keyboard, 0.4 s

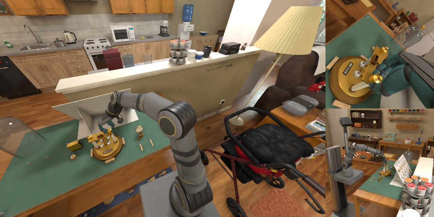R -294 494 357, 1 100 0, -97 1 -22, 16, tips 12 24 104, 20 52 105, 6 53 105. Base. Camera 660, 0 68 73, 100 0 0

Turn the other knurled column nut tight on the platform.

> d1 f1 e39 x16 thumb 0 1 0 index -1 -1 0 middle 0 -1 0
